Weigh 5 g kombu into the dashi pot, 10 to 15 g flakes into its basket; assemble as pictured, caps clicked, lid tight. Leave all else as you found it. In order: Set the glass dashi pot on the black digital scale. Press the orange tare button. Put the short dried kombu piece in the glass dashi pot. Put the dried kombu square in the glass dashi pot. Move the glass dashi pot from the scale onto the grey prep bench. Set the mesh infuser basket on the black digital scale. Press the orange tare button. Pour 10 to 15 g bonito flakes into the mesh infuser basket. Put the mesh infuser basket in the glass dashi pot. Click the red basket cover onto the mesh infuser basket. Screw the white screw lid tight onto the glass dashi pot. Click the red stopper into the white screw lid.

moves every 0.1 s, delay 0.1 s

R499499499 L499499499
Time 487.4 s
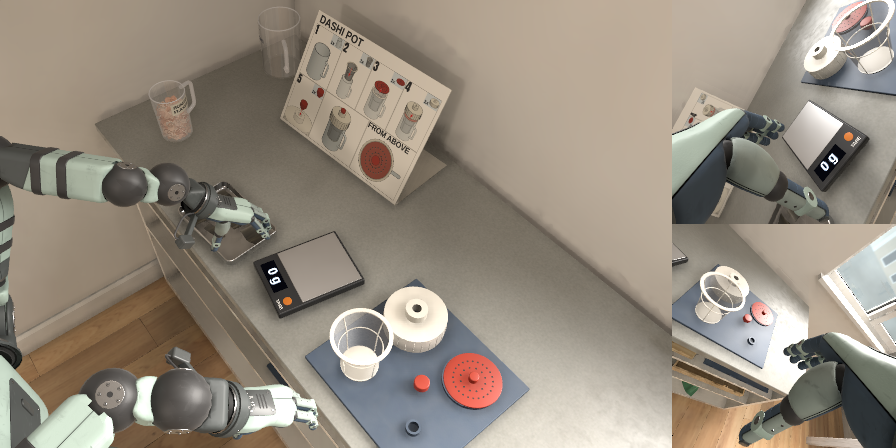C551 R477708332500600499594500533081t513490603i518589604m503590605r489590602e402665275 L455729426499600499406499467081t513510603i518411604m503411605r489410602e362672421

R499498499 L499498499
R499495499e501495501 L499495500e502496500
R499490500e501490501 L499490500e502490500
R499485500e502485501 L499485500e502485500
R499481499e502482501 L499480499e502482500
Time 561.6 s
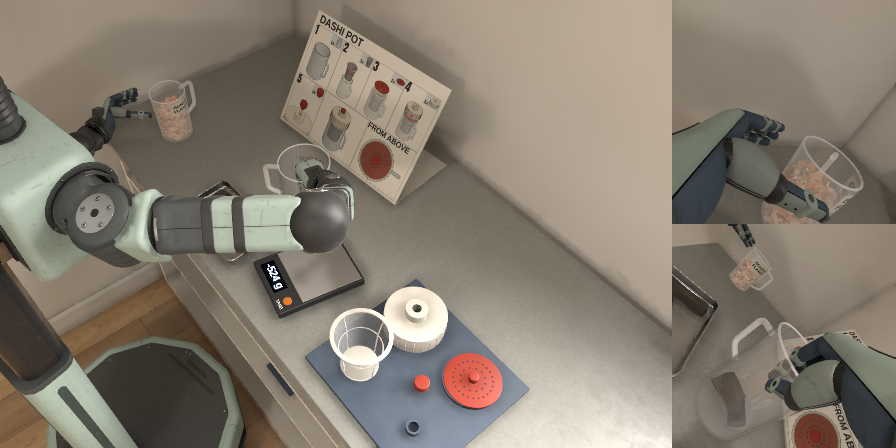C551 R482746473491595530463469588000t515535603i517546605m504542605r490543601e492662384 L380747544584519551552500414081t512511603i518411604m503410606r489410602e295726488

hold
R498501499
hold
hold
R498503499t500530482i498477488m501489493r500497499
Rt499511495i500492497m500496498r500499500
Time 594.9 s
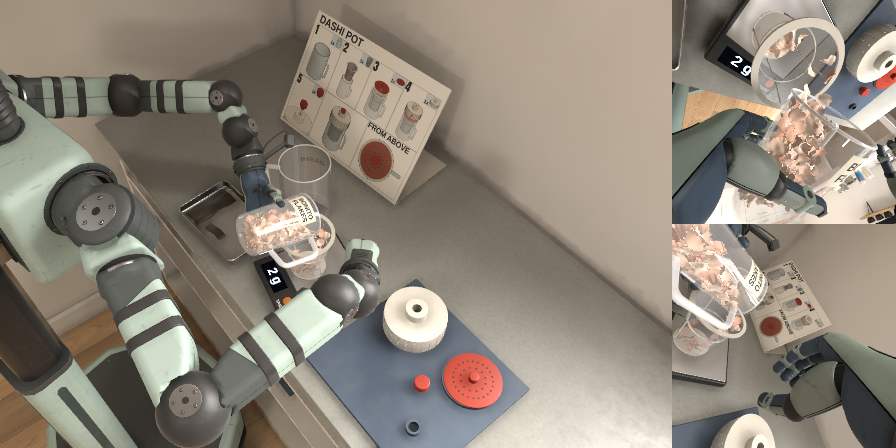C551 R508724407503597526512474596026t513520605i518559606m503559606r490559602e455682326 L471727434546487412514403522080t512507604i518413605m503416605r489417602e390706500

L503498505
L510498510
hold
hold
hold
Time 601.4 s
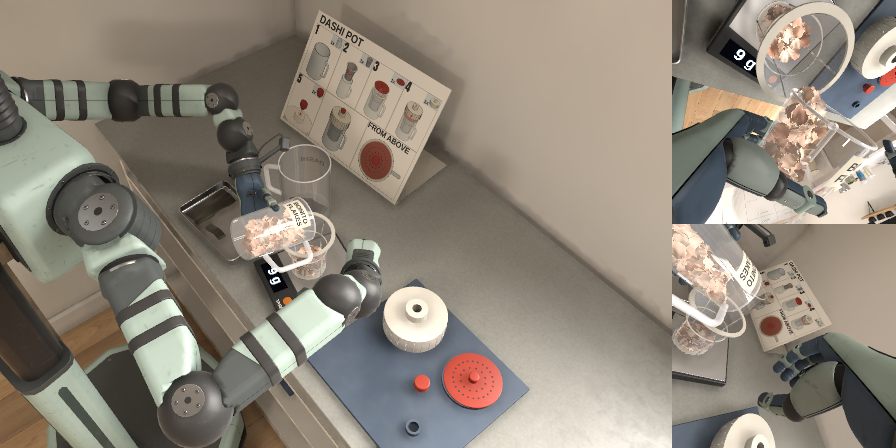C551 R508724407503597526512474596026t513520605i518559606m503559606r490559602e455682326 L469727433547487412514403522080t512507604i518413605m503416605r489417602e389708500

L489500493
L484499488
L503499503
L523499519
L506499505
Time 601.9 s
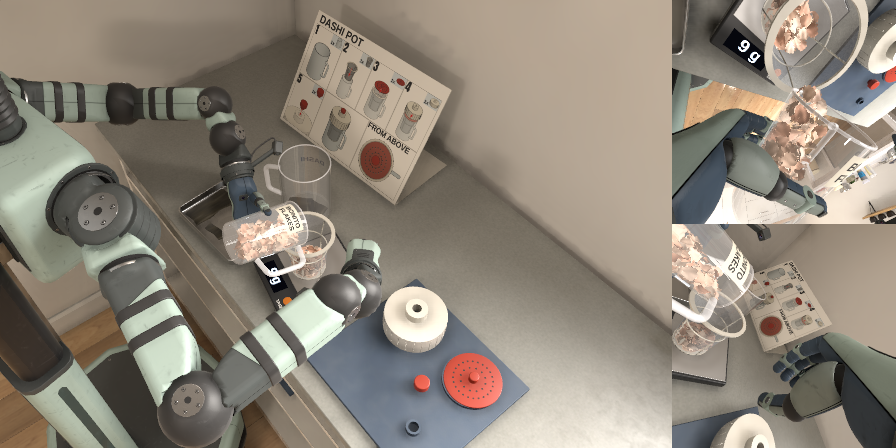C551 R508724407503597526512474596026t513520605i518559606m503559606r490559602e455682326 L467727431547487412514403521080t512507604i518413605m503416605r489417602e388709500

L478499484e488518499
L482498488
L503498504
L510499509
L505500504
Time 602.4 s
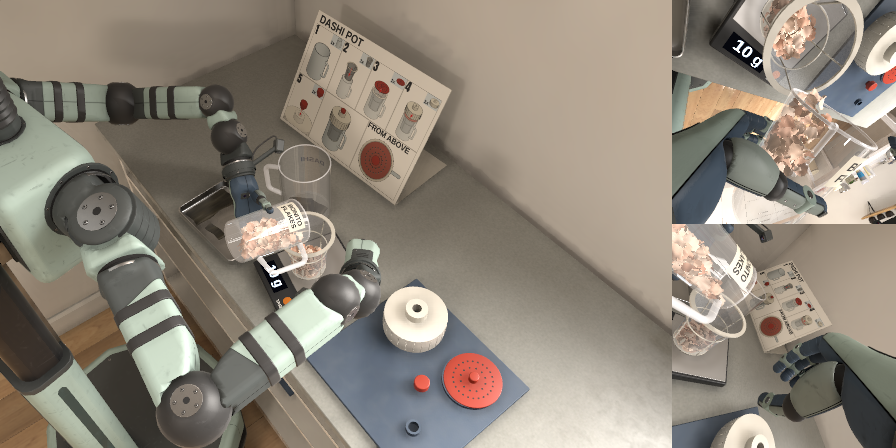C551 R508724407504597526512474596026t513520605i518559606m503559606r490559602e455682326 L468726432547487412514403522080t512507604i518413605m503416605r489417602e388709500

hold
hold
hold
hold
hold
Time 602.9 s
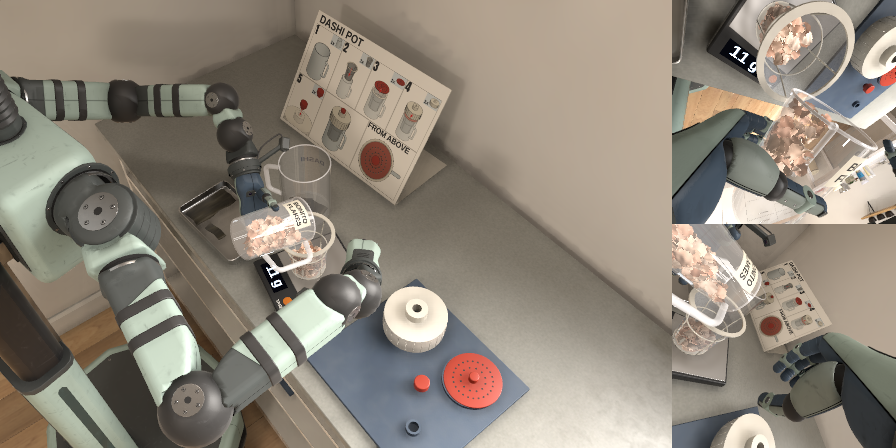C551 R508724407503597526512474596026t513520605i518559606m503559606r490559602e455682326 L469727433547487412514403522080t512507604i518413605m503416605r489417602e389708500

hold
hold
hold
L495501497504500494500
L491504495509500488500
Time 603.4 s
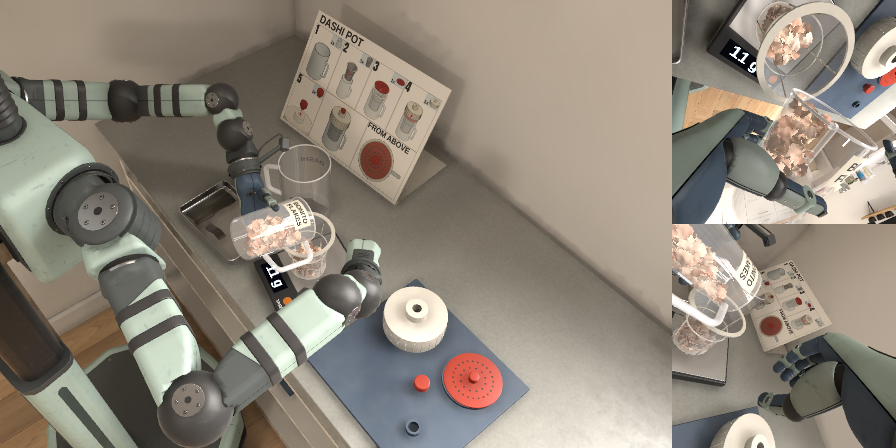C551 R508724407503597526512474596026t513520605i518559606m503559606r490559602e455682326 L469727433547487412514403522080t512507604i518413605m503416605r489417602e389708500

L488507492514500482500
L487508491517500478500
L487507491518500477500e483515503
L488506492518500477500
L489506492518500476500
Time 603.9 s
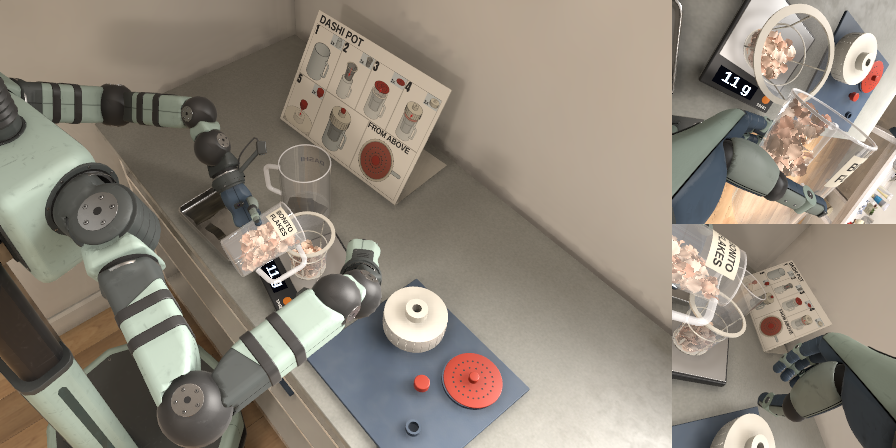C551 R508724407503597526512474596026t513520605i518559606m503559606r490559602e455681326 L464731429543495410481402496080t512507604i518413605m503416605r489417602e381714503

L488506492518500476500
L487505491518500477500e481516499
L487504492517500477500e480518497
L485503497517498478500e476517499
L482502505517496480500e472515502
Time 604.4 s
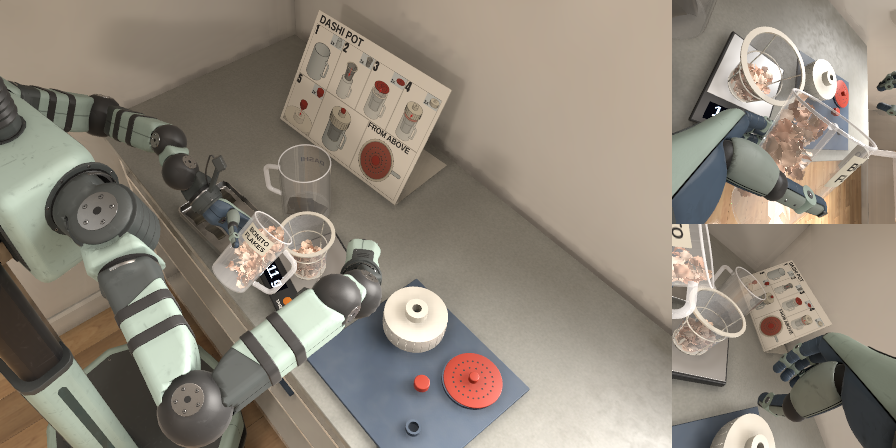C551 R508724407503597526512474596026t513520605i518559606m503559606r490559602e455681326 L459734424544506410443425467080t512507604i518413605m503416605r489417602e371722503

L476499522513492488500e464509509
L470497540509488495500e457503516
L469496549507485498500e453498518
L471497551506485499500e453496515
L473498552506485499500e453495511
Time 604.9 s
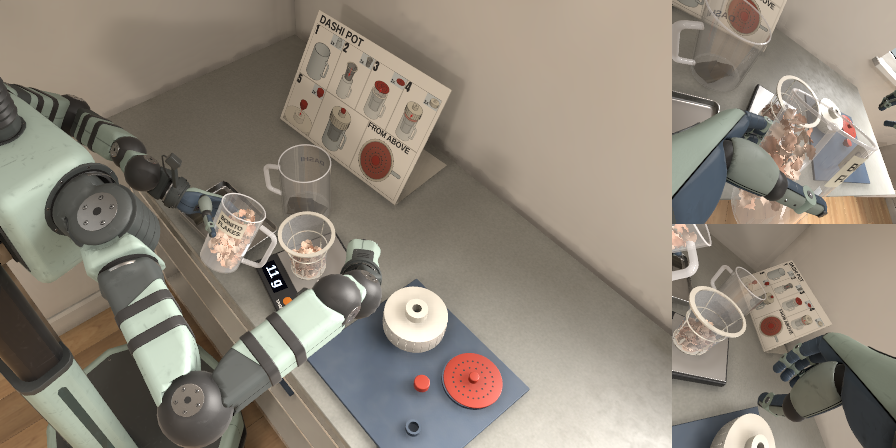C551 R508724407503597526512474596026t513520605i518559606m503559606r490559602e455681326 L446735439560517422438448441080t512507604i518413605m503416605r489417602e351726509

L476500552507484499500
L478501553507484498500
L479502553506485498500
L480504554506484499500e464494497
L481505555507484499500e468496495
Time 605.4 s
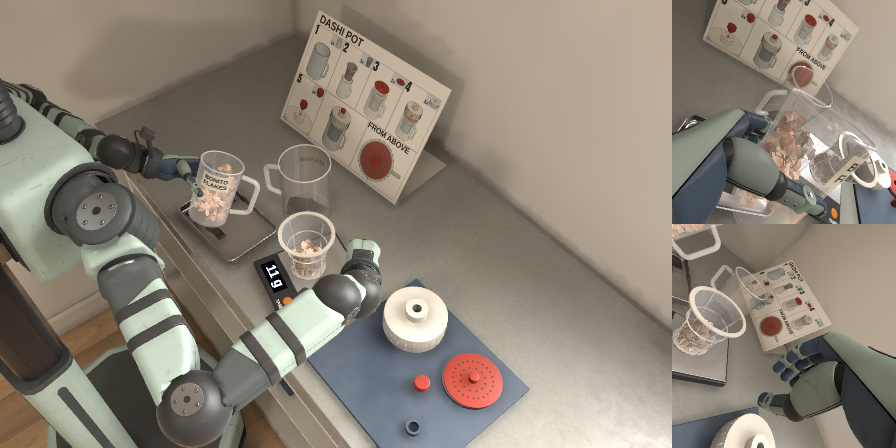C551 R508724407503597526512474596026t513520605i518559606m503559606r490559602e455681326 L435735468579524444457457421080t512507604i518413605m503416605r489417602e327722514

L482506554507484498500
R498499500 L483507554507484498500
R495500504502497500500 L483508554507483499500
R490502510504493500500 L482508553507483499500
R483505518506488501500 L481510552508483499500e489501493
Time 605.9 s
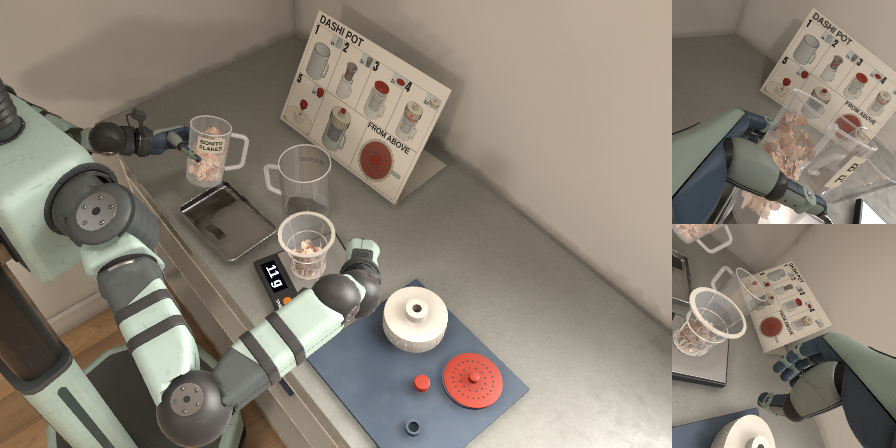C551 R507724408503596527511473596026t513520605i518559606m503559606r490559602e455682326 L426739498592528473482469407080t512507604i518413605m503416605r489417602e313719512

R477507524509484501500 L480511552508482499500e492504492
R473508529511481501500 L479512551508482498500e496505493
R471508531511480501500 L477512550508482498500e499506494
R473508530511481501500 L473514548508481499500e500508493
R476508526510483501500 L470514546508480499500e502510491
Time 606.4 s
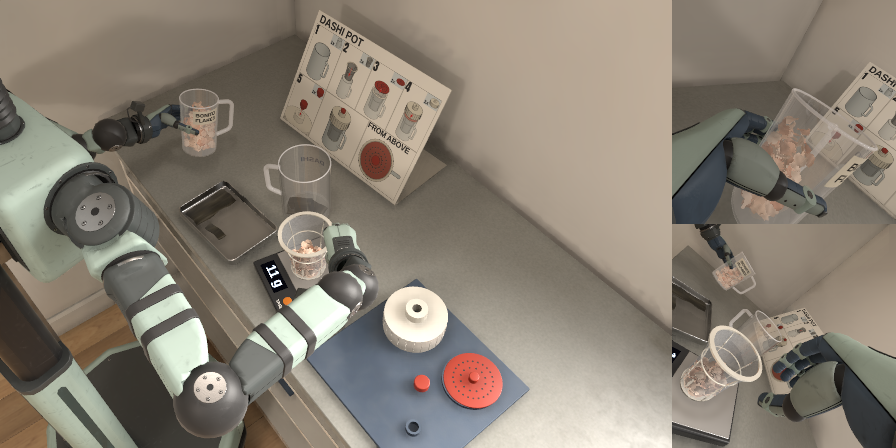C551 R495728421491591541484458590026t513520605i518559606m503559606r490559602e461682329 L416745527596527507512483402080t512507604i518413605m503416605r489417602e309719509

R482505518507487501500 L466515541509480498500
R488503511504492500500 L462516537509480498500
R494501505502496500500 L463516529508482499500
L468517520506485499500e502514485
L481519510503492499500e502515483
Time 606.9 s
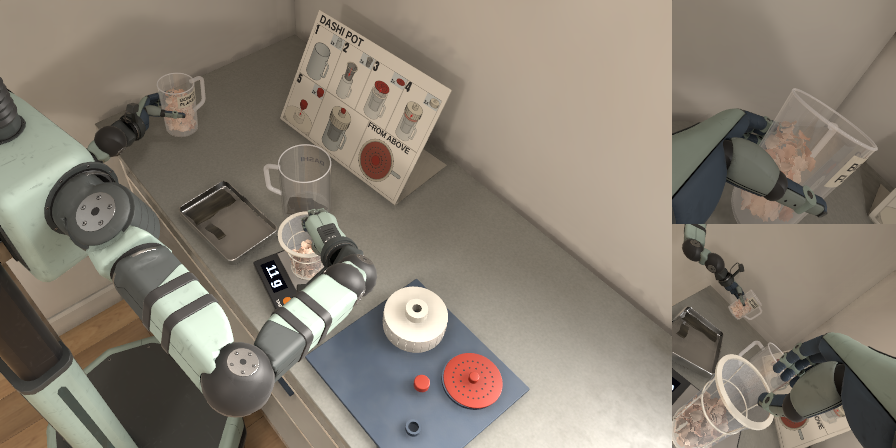C551 R487731430481586547467449579026t513520605i518559606m503559606r490559602e468681335 L398753550587521544545498411080t512507604i518413605m503416605r489417602e310724505

R499499499 L493521503501497500500e504512487
L499515500
L500510500
L499504500
hold
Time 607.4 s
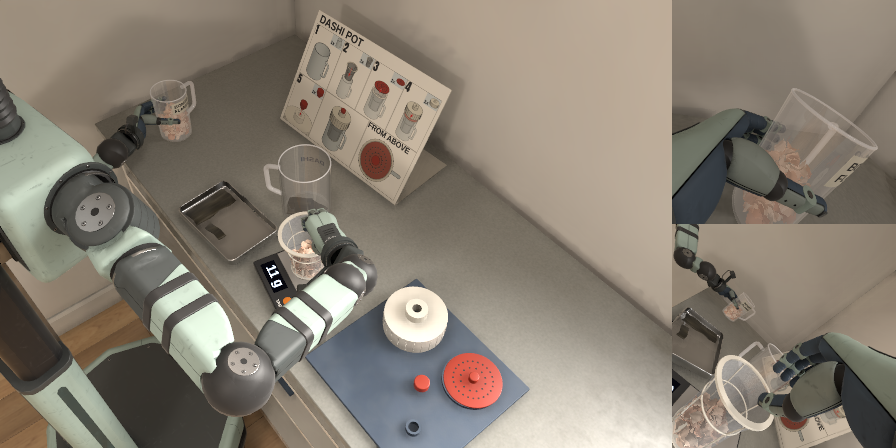C551 R487730430480586547467449579026t513520605i518559606m503559606r490559602e468680335 L393762553584519551552500414080t513507604i518413605m503416605r489417602e311729499

hold
hold
hold
hold
R499499501
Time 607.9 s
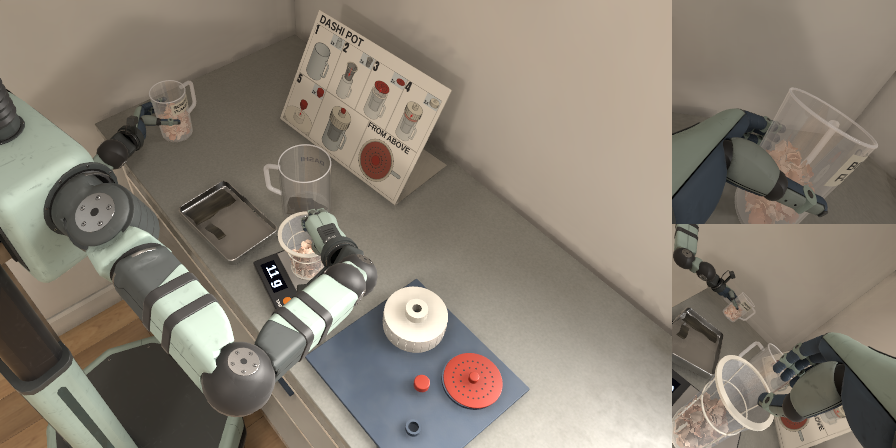C551 R487731430480586547467449579026t513520605i518559606m503559606r490559602e468680335 L393762553584519551552500414080t513507604i518413605m503416605r489417602e311729499

hold
hold
hold
R498510499 Lt500484503i500508502m500505500r500502500
R497521498 Lt501500500i500501500m500501500r500501500
R497528498 Lt501500500i500499500m500499500r500499500
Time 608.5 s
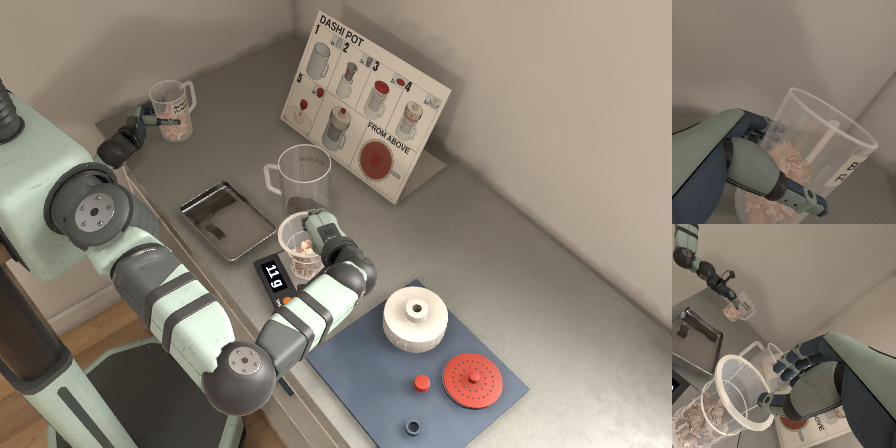C551 R487732430480586548467449579026t513520605i518559606m503559606r490559602e468680335 L393762553584519551552500414081t513508604i518413605m503416605r489417602e311729499

R497529498 Lt500499500
R498525498 Lt500498501i500499500m500498500r500498500
R498518499 L499500500t500499500i500499499m500498500r500498500
R498509499 Lt500503499i500495497m500494499r500494500
R499503500 Lt500508496i499490494m500491497r500488497
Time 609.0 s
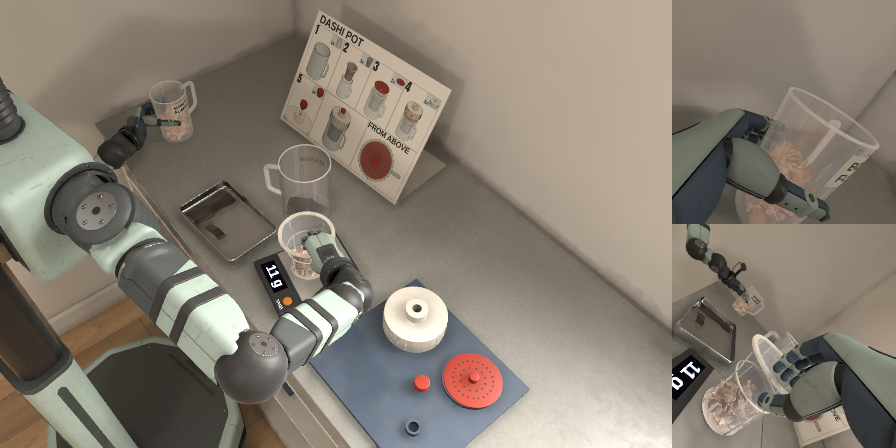C551 R487745430480586548467448579026t513520605i518559606m503559606r490559602e472680339 L393762553584520551552500414081t513510603i518412604m503414605r489416602e312729499

R499500500 Lt499510495i499489494m500489495r500487495
Lt499507496i500493496
Li500498499
Rt500503500i500497500m500498500r500498500
Rt500507500i500494500m500494500r500495500 Li500501501
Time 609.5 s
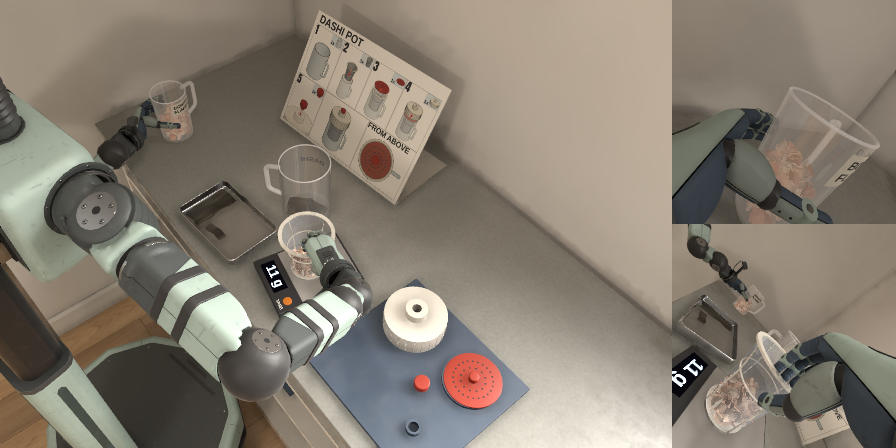C551 R487746430480586548467449579026t513520605i518559606m503559606r490559602e473680339 L393762553584520551552500414081t512520599i518401598m503402601r489402597e312729499

Ri500494500
Rt500506500i500494500m500494500r500495500
Rt500505500i500494500m500494500r500495500
Rt500505500i500494500m500494500r500495500
Rt500505500i500493500m500494500r500495500
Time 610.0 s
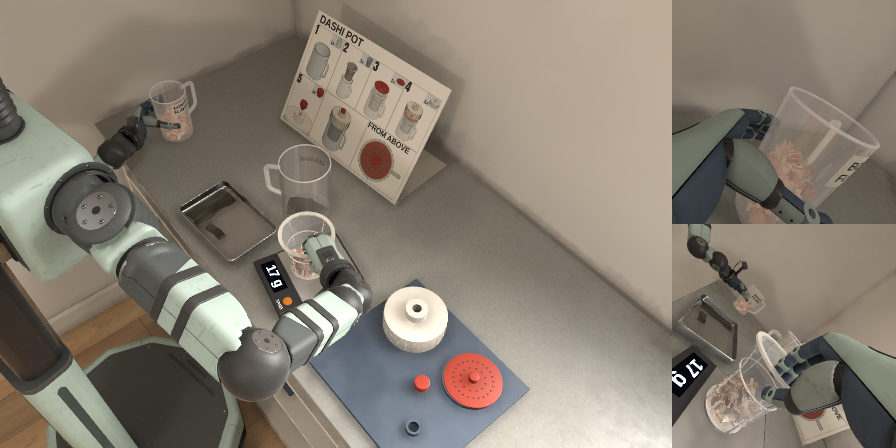C551 R486746430480586548467449579010t513528605i518551606m503551606r490552602e473680339 L393762553584520551552500414081t512520598i518402599m503402600r489401597e312729499

Rt500506500i500493500m500494500r500495500
Rt500506499i500494499m500494499r500495500
Rt500506498i500494498m500498499r500493500
Rt502517492i499490495m501497497r500498499 L498499499
Rt503528486i499486493m501496497r500496498 L492494495
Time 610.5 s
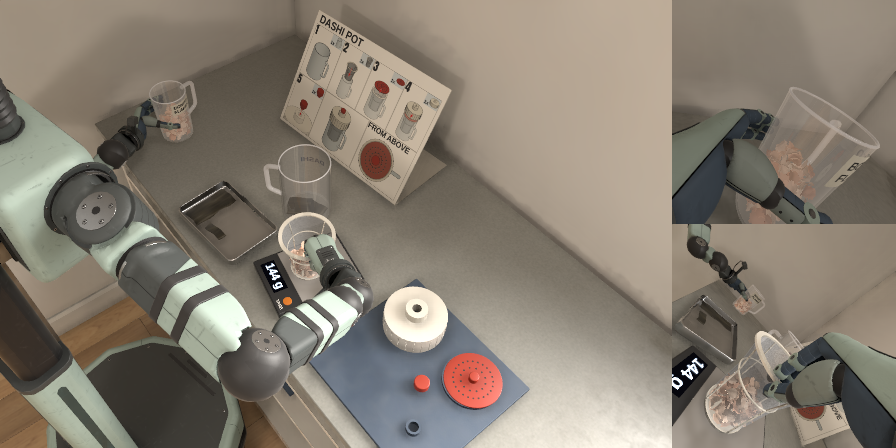C551 R486746430480586548467449579000t513531606i518544606m503543605r490545603e473680339 L393762553584520551552500414081t512520598i518402599m503402600r489401597e312729499

Rt504530484i499486492m500495496r500496498 L485489491e485496495
Rt504529485m500495497r500496498 L478484488e477495489
Ri502485492 L475481485e474493487
Rt503525487i502482491r501498499 L475478485e475490490
Rt502524488r501499500 L477477487e476489490
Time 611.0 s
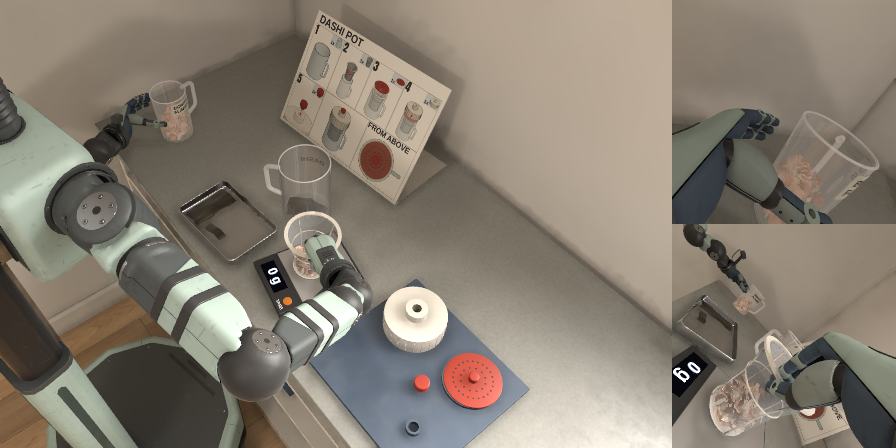C551 R486746430480586548467449579000t514535603i515546606m503543604r489543601e473680339 L385756548584520551552500414081t512520598i518402599m503402600r489401597e302727496

L482480490e482489494
Rt499524487 L487484492
L492490496
R499498500
R499491499
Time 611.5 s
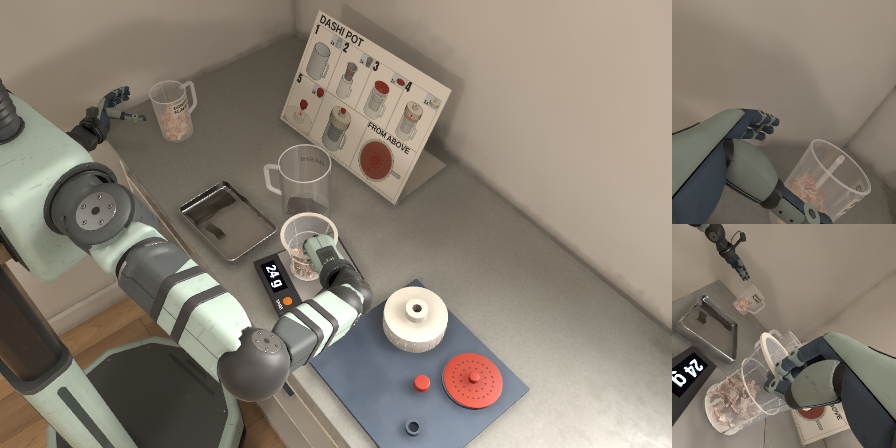C551 R486746430480586548467449579000t515535604i519546606m503543604r490544602e473680339 L377747543584520550551500414081t512520598i518402599m503402600r489401597e294721494

R499481500t499524488r500496498
R499467501
R498455502
R498446505
R499441508500500499500
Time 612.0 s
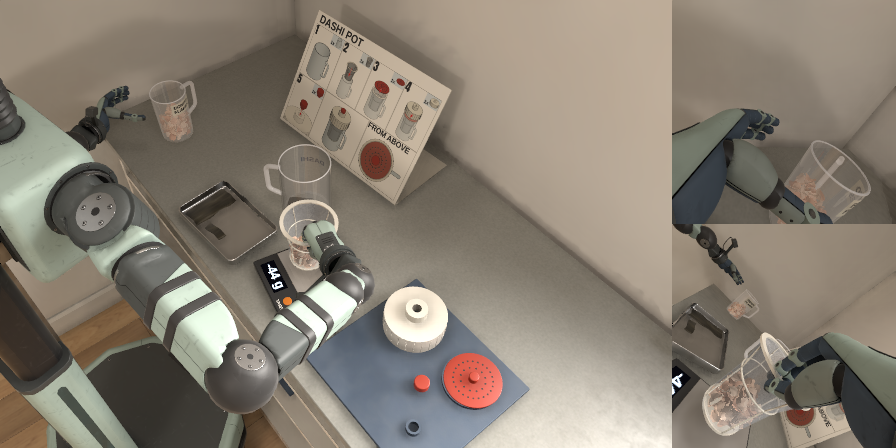C551 R486734430481586548467449579000t515535604i519546606m503543604r490544602e468681335 L377747543584519551551500414081t512520598i518402599m503402600r489401597e293721494

R499441514
R499443521t498524487
R498451532501500499500
R497461542
R498479551500500499500
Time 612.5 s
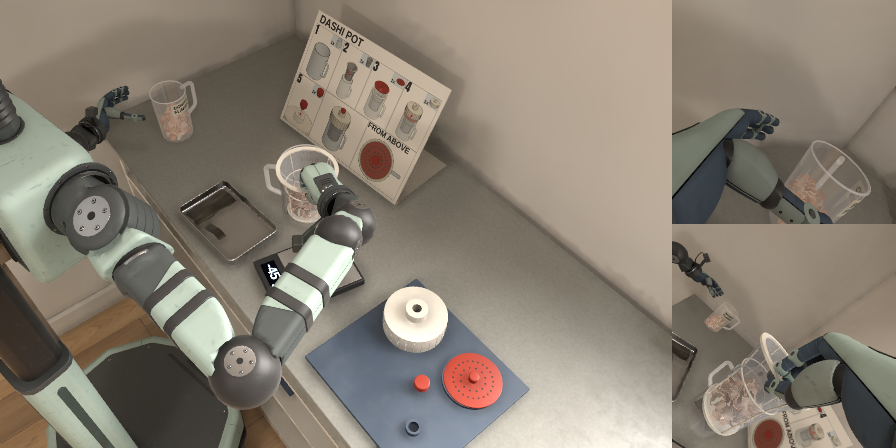C551 R486705440482586548466449579000t515535604i519546606m503543604r490544602e471678338 L377747543584519551551500414081t512520598i518402599m503402600r489401597e294721494

R498496557500500499500
R498512555500500499500t497523488r501496498
R498519548
R498517535501500499500
R498511522
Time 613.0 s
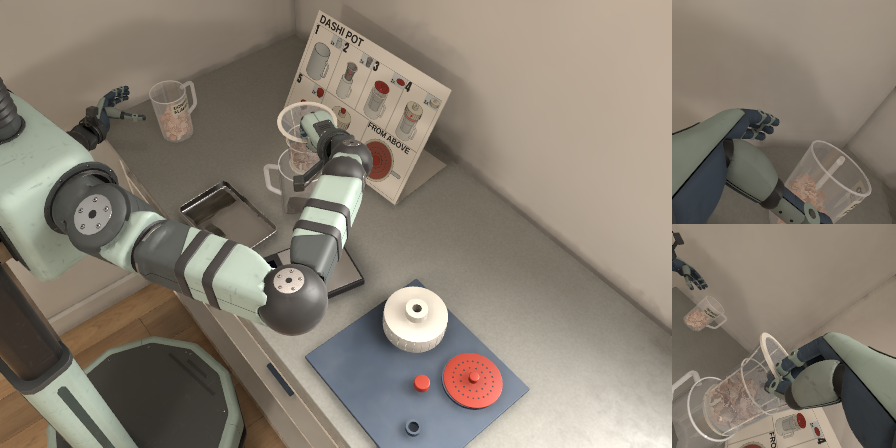C551 R485704468483587547465450580000t515535604i519545606m503543604r490544602e486668358 L377747543584519551552500414081t512520598i518402599m503402600r489401597e294721494

R499505509501501499500
hold
hold
hold
hold
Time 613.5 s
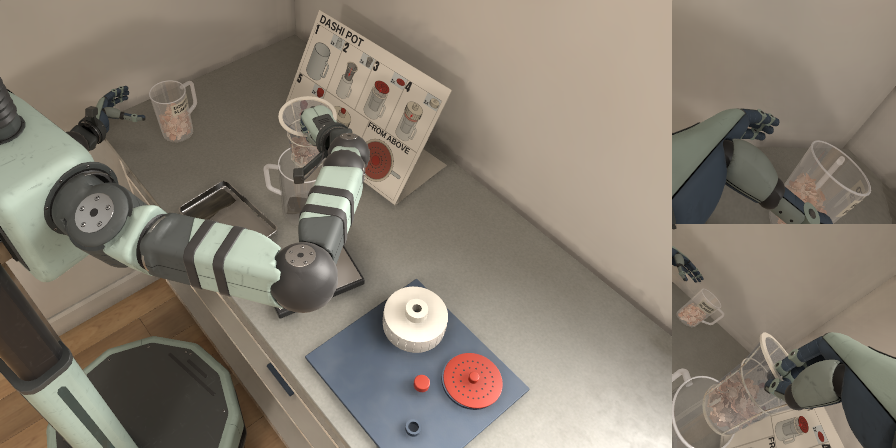C551 R485707474484586548465450579000t515535604i519545606m503543604r490544602e488667363 L377747543584519551551500414081t512520598i518402599m503402600r489401597e293721494

hold
hold
hold
hold
R493506500500500498500
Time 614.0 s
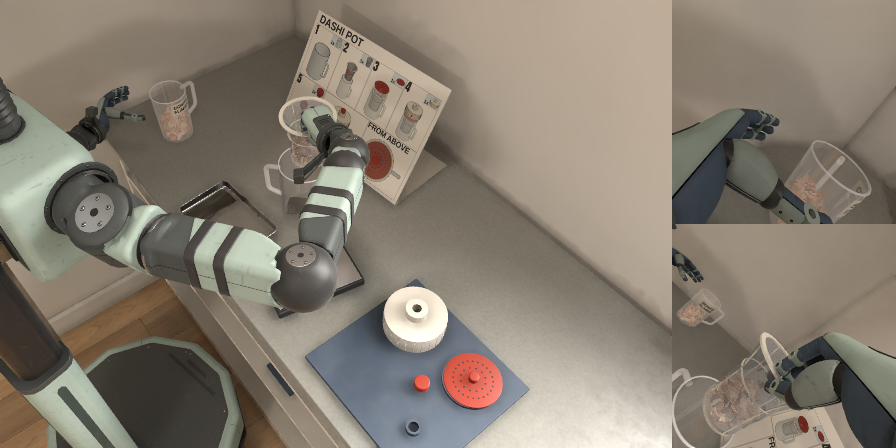C551 R485707474484586548465450579000t515535604i519545606m503543604r490544602e488667363 L377747543584519551551500414081t512520598i518402599m503402600r489401597e293721494

R488514501500500497500t496523488
R490522501500500497500
R494528500
R498532500
R499533499
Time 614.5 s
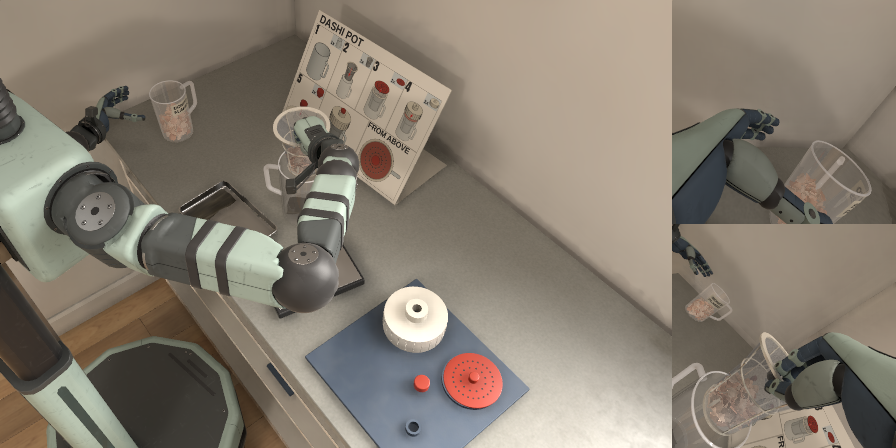C551 R482715474487587548463451579000t514535604i519545606m503543604r490544602e488668365 L377747543584519551551500414081t512520598i518402599m503402600r489401597e293721494

R499532499500500499500
R499531499499500499500e503511509 Le500500500
R499526499496500498500
R499519500494500497500t496523488r500495497
R499513500494500497500
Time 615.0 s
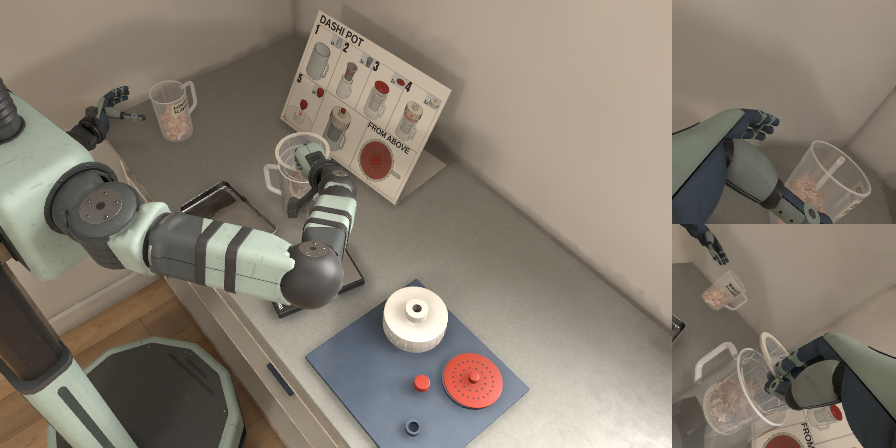C551 R482732474488588545463454580000t514535604i519545606m503543604r490544602e490673369 L377747543584519550551500414081t512520598i518402599m503402600r489401597e293721494

R499509500495500498500
hold
hold
hold
hold
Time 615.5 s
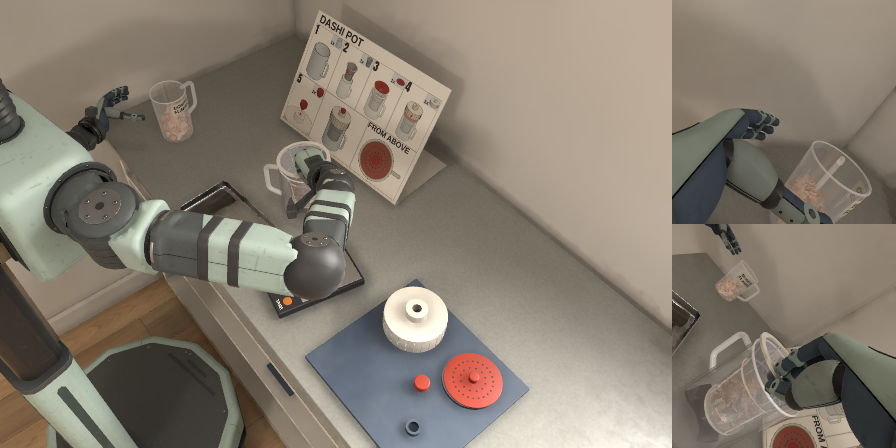C551 R482736474491592539461461583000t514535604i519545606m503543604r489544602e491672372 L377747543584519551551500414081t512520598i518402599m503402600r489401597e293721494

hold
Rt495522489i497481491
hold
hold
hold
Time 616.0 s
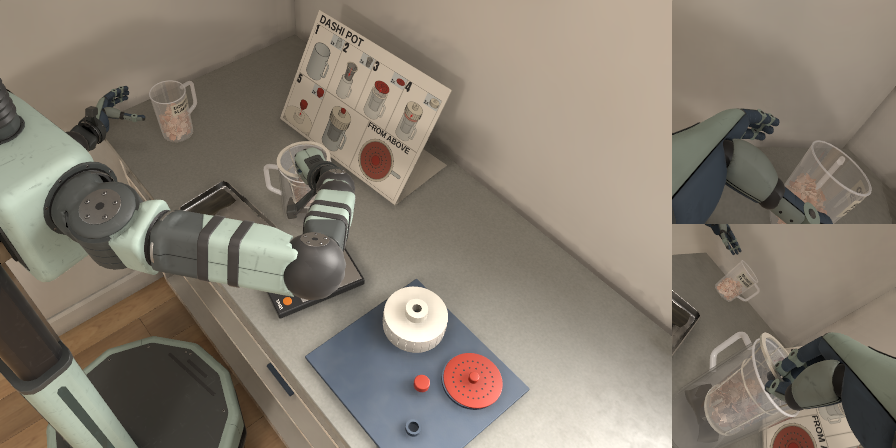C551 R482736474491592539461461583000t514535604i518545606m503543604r489544602e491672372 L377747543584519551551500414081t512520598i518402599m503402600r489401597e293721494

hold
hold
R499500499499500500500t496515493i498487494m500497498r501496498 L501499490500502500500t500498501i500504502m500503501r500503502
R499499499t499504499i500497499m500499500r500499500 L502497479500506500500t500494503i500507504m500506503r500506504e493499491
R500498499t500499500i501500500m500501500r500501500 L504496464500511499500t500491505i500510505m500509505r500509505e487497485
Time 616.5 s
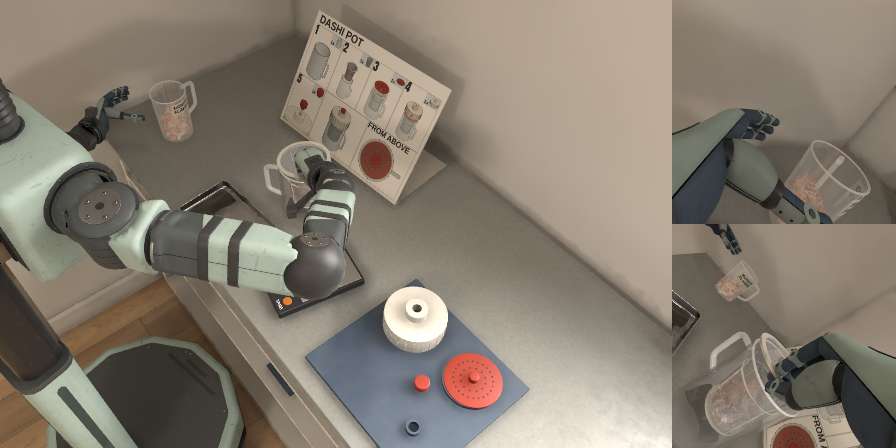C551 R482736474491592539461461584000t514535604i518546606m503543604r489544601e491672372 L377747542585519550550500414081t512520598i518403600m503402601r489402597e293721493

R500496499i501500500 L507494452501514499500t500490505i500511505m500511504r500511503e486495486
R500490497t499499500i500500499m500501500r500501500 L511493445501516500500t500491504i500511503m500511502r500511501e489495489
R501484495t499500500i500501500m500501500r500501500 L515492444500517500500t501491502i500510501m500511500r500511500e492496491
R503480490500501500500t499497500i500504500m500504500r500504500 L519492444500518499500t501490501i500509500m500511500r500510500e495499492
R508480485500503500500t499492499i500509499m500508500r500508500 L524491446500518499500t500489500i500509499m500511500r500511500e499504492
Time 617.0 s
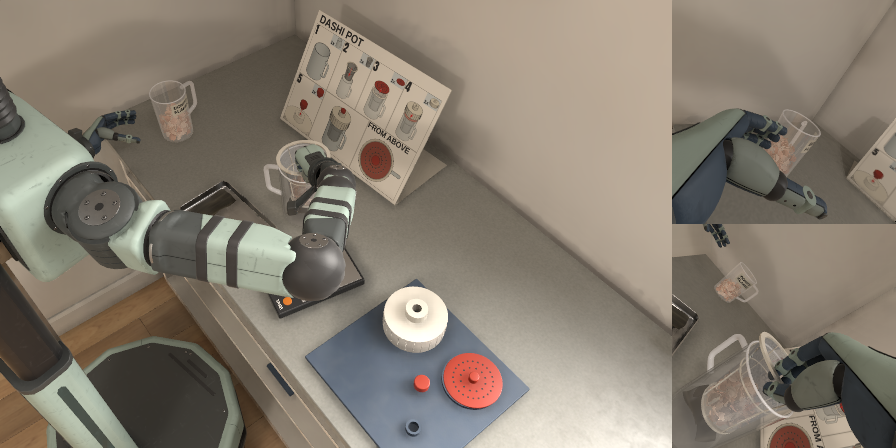C551 R482733473491592538461461584002t514532604i518548606m503545604r489546602e490671370 L382744516594519527527500404075t512506604i518419606m503418605r489418602e287719487

R520492473498509501500t499488500i500512498m500511501 L530490450500518499500t500489500i500509500m500511500r500511500
R531505461496514502500t499487500i499511499m500512501r500511500 L537489455500518499500t500490500i500510500m500511500r500511500
R538512454494518503500t499489500i499509500m500511500r500511500 L546488465500519500500t500490500i500505500m500505500r500505500
R540513453494519503500t500494500m500508500 L552488475500519500500t500497500i500505500m500504500r500504500
R540513452494519503500 L556488489500518500500t500497500
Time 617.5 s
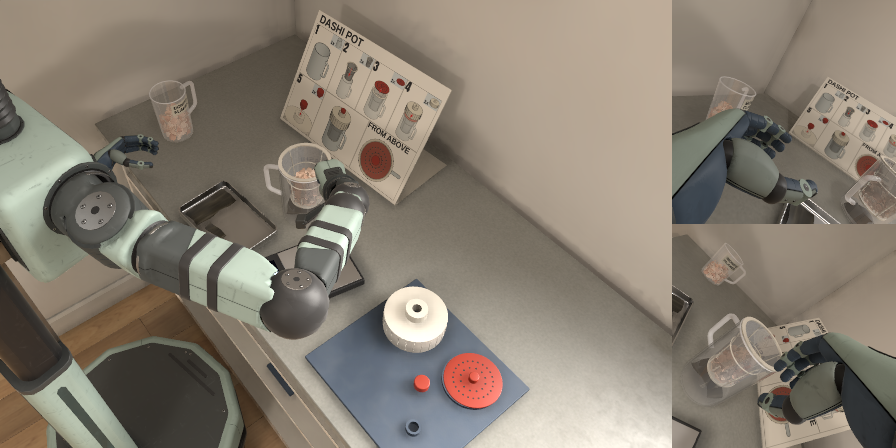C551 R495731457496594535479465591030t513518604i518562605m503559605r489559602e484672355 L401738490598518495495500400045t513491605i518433605m504434605r489433602e292725484

R540511452494519503500 L559488502500518499500t500497500e538509533
R540511452494519502500 L559489513501518499500t501481497i500510499m500505499e539498543
R540510453494519502500 L557490521501518500500t500499500i500501500m500501500e539487548
R540511452494519502500 L552491528500517500500t500502500i500498500m500499500e537481546
R540512452494519503500 L545493530499515501500e534480538
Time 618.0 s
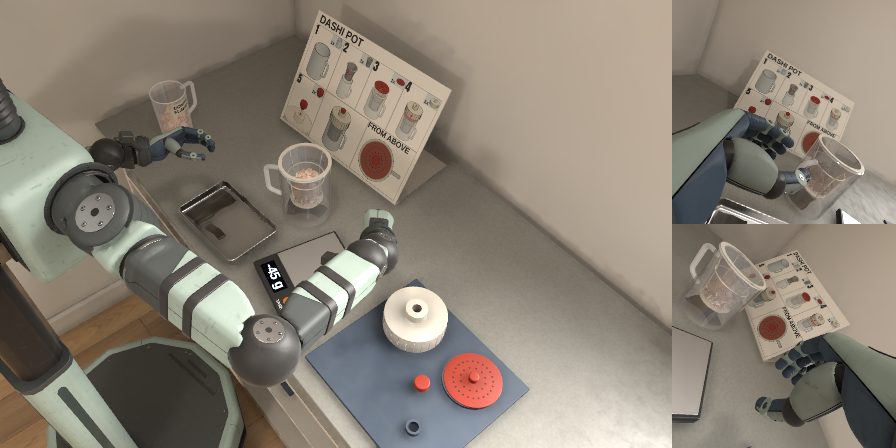C551 R518737432501597525514475596036t513515604i517564605m503564605r489563602e475677342 L432733490591517463462501407027t513479604i518440605m504438605r489435602e312728501

R539513452494519503500 L533494525500511501500
R539513452494519502500 L520495517500507500500
R539514452493519502500 L509497509
R539515453493519502500
R539518454494519502500 L499499502
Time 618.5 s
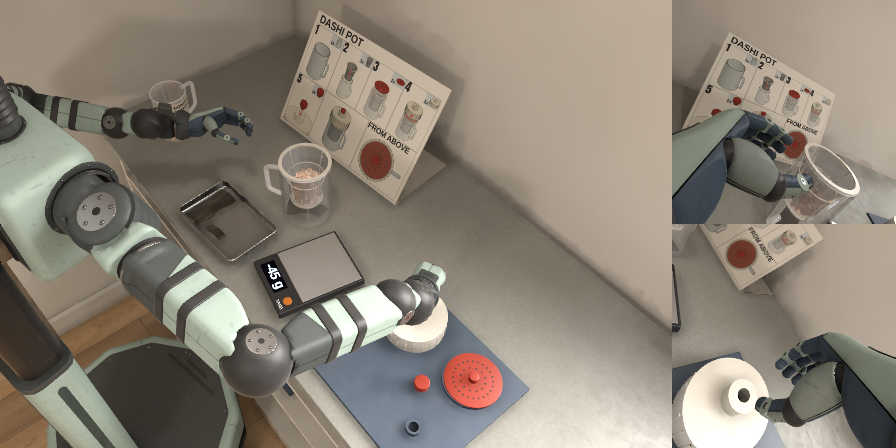C551 R540745406503599514548487587036t513515604i517564605m503564605r489563602e474678340 L448730499583517447446500416037t513485604i518435605m504435605r489435602e325721513

R539520455494519502500
R537520457494518502500
R534519461494517501500
R525515471496513501500
R515509482497508500500
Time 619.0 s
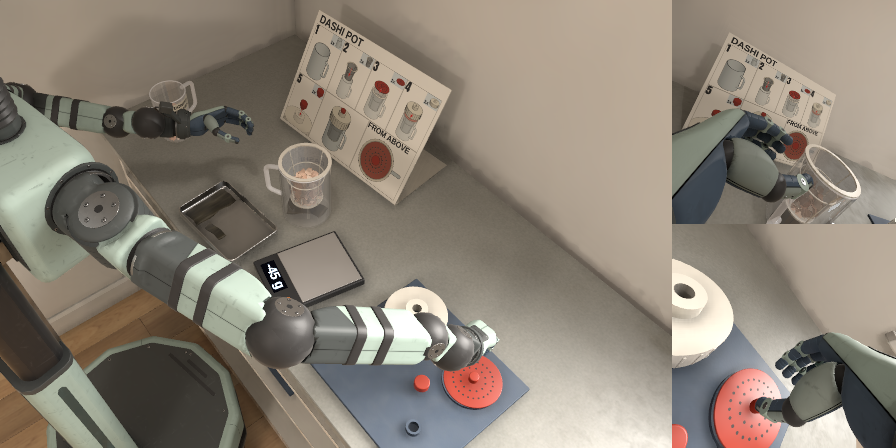C551 R561756382501600502574498567036t513515604i517564605m503564605r489563602e481676350 L448730500583517447447500415037t513485604i518435605m504435605r489435602e325721513

R506504492
hold
hold
hold
hold
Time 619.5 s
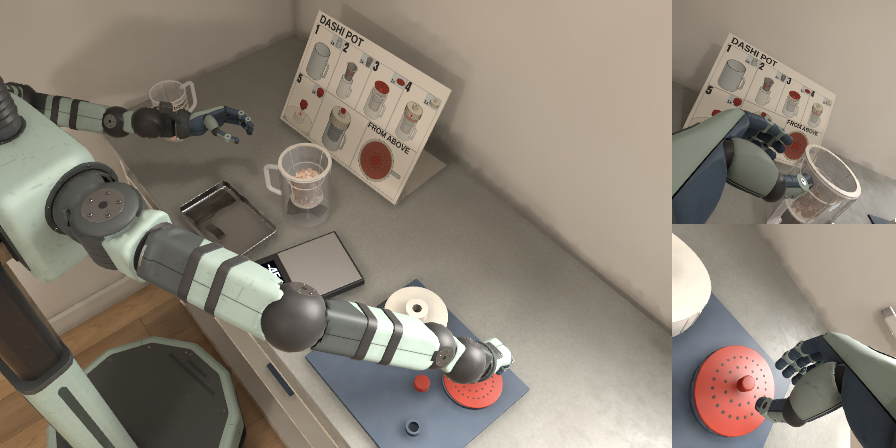C551 R565759377500600500579500561036t513515604i517564605m503564605r489563602e484677355 L448730500583517447447500415037t513485604i518435605m504435605r489435602e325721513

hold
R498498500
R497498500500501500500
hold
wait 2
R499507503t500502500i500498500m500498500r500499500
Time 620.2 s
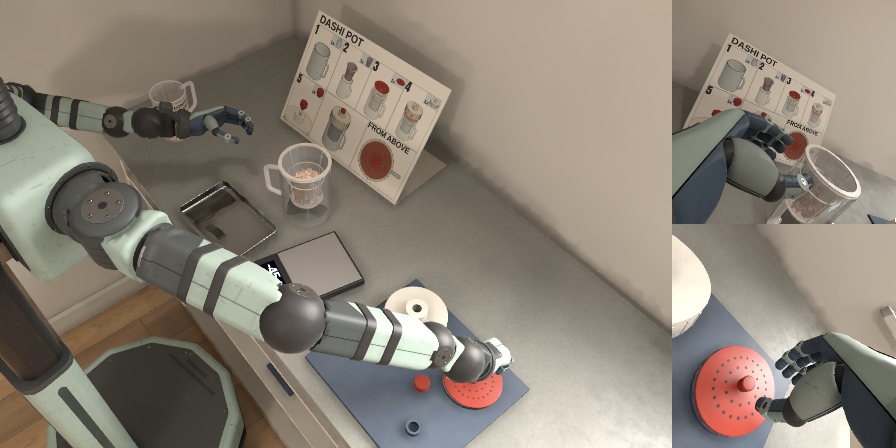C551 R565759377500600500580500561036t513515604i517564605m503564605r489563602e484677354 L448730500583517447447500415037t513485604i518435605m504435605r489435602e325721513

R499515505t500509499i500496500
R499521506t500501500i500499500m500499500
R500523505t500505500i500497500m500498500
R499520503t500497501i500501500m500499500
R499514501
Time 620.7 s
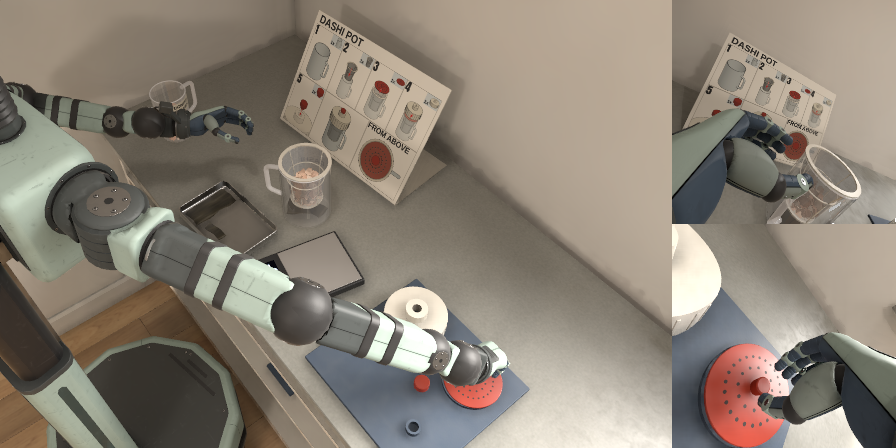C551 R565768380500600500580500561030t513519604i517561605m503562605r489563602e486681360 L448730500583517447447500415037t513485604i518435605m504435605r489435602e325721513

R498506500i500501500
R498501500
hold
R499499500500499500500
hold
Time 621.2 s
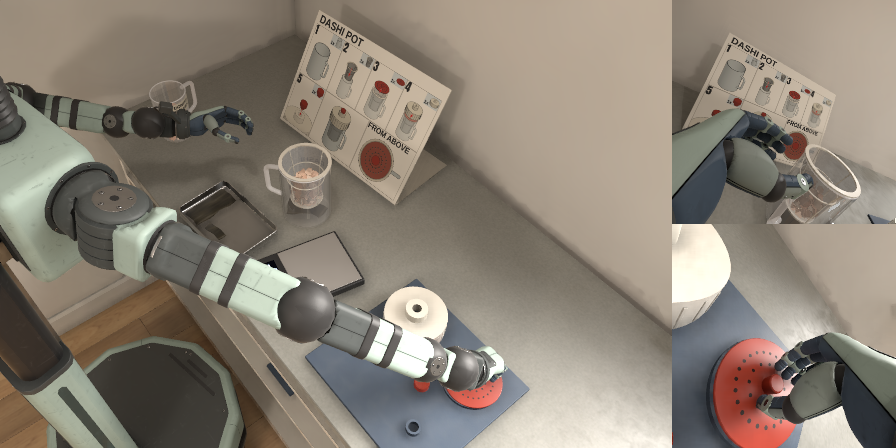C551 R565772380500600500580500561031t513518605i517562605m503561605r489563602e487685363 L448730500583517447447500415037t513485604i518435605m504435605r489435602e325721513

R498499500t500499500
hold
hold
Rt500502500i500499500m500498500r500498500
Rt500505500i500496500m500495500r500495500
hold
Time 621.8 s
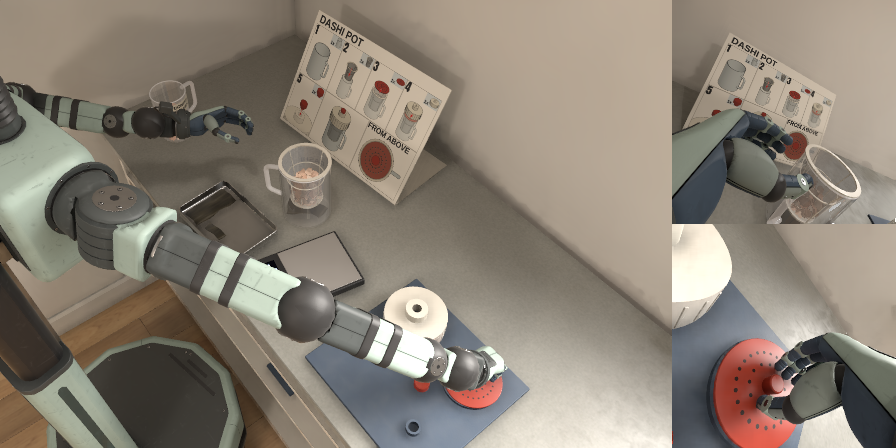C551 R565772380500600500579500561031t513518605i517562605m503561605r489562602e487685363 L448730500583517447447500415037t513485604i518435605m504435605r489435602e325721513

Rt500505500i500496500m500495500r500495500
Rt500505500i500496500m500495500r500495500
Rt500505500i500496500m500495500r500495500
R499499501t500506499i500496500m500495500r500495500
Rt500507499i500496500m500495500r500495500
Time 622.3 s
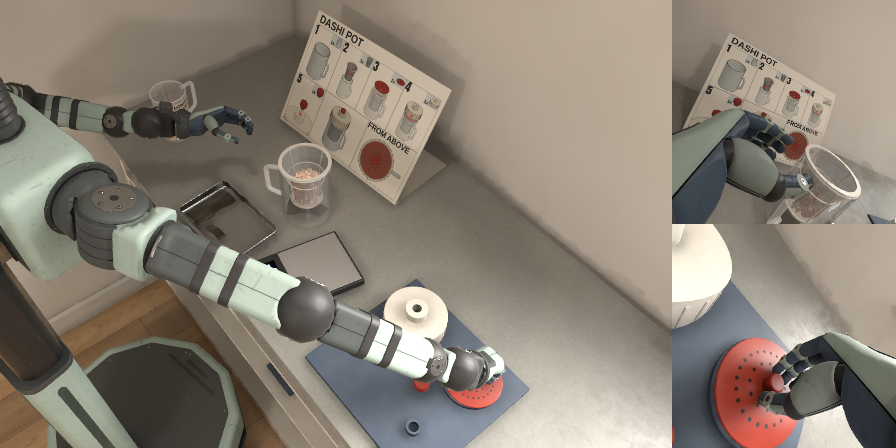C551 R565772380500600500579500561019t513522605i517555605m503553605r489554602e487685363 L448730500583517447447500415037t513485604i518435605m504435605r489435602e325721513

Rt500502499i500496500m500495500r500495500
Ri500495500m500495500r500495500
Rt500504499i500499499m500499499r500496500
Rt501510498i500498499
Rt501515496i500497498m500499498
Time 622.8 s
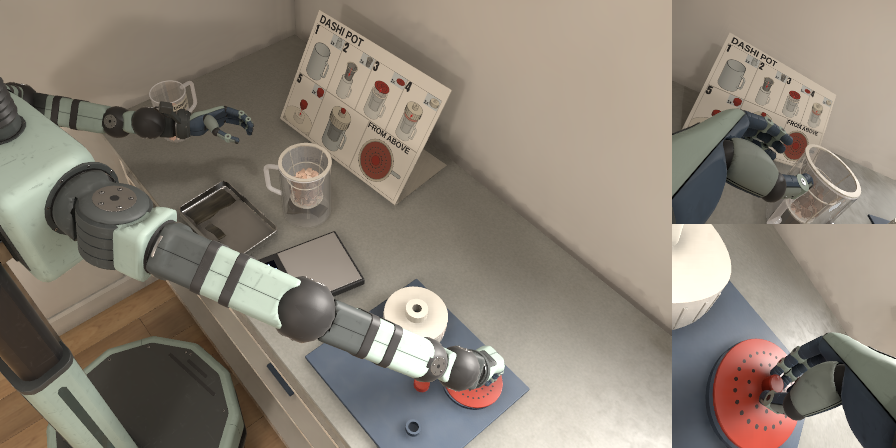C551 R565772380500600500579500561014t512523605i517551605m503547606r489547602e487685363 L448730500583517447447500415037t513485604i518435605m504435605r489435602e325721513

Ri500495499
Ri500494498m500497499
hold
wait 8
R499497500
R499490500
